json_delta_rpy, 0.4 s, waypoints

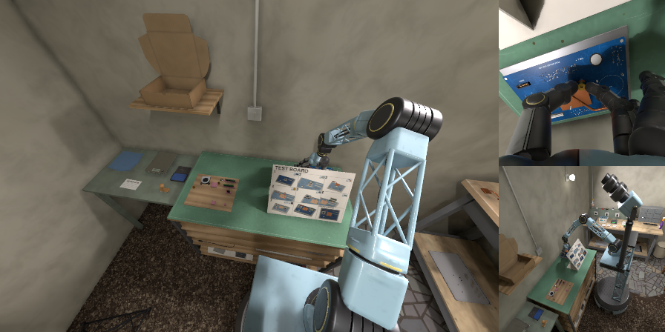R 810 -4 884, 0 1 -100, 24 97 1, 11, tips 0 -19 176, 30 106 170, 0 16 178, -30 106 171. Base. Head 15 48. Camera 16 224 1740, 65 17 -74, 26 -97 0

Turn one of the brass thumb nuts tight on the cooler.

{"arm": {"position": {"x": 0.0, "y": -0.2, "z": -0.1}, "rotation": {"roll": -0.5, "pitch": 0.1, "yaw": -48.5}, "grip": 0.00, "thumb": {"thumb_x": 0.0, "thumb_y": 3.5, "thumb_z": -1.1}, "index": {"index_x": 0.0, "index_y": -0.4, "index_z": 0.2}, "middle": {"middle_x": 0.0, "middle_y": -4.9, "middle_z": -2.1}, "ring": {"ring_x": 0.0, "ring_y": 0.4, "ring_z": -0.4}}}
